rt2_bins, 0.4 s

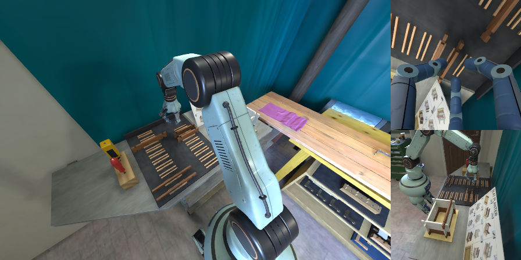R 558 -66 172, -1 -1 -100, 100 -1 -1, 32, tips 0 -24 146, 20 12 146, -21 12 147. Base. Head -36 47. Camera 36 163 691, 55 -40 -73, -59 -81 0

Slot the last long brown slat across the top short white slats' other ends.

0 153 199 100 128 128 130 198 128 128 128 128 128 128 128 128 128 128 128 128 128 128
